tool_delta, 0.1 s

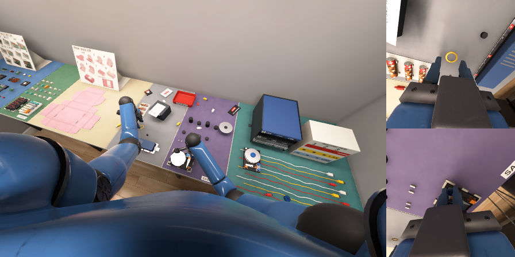R -2 787 281, 0 100 0, 37 0 -93, 14. L -391 783 525, 0 100 0, -19 0 -98, 46. Base. Camera 821, 0 85 53, 100 0 0

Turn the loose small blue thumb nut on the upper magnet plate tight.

R500501499500500556494 L500500500 B500500500
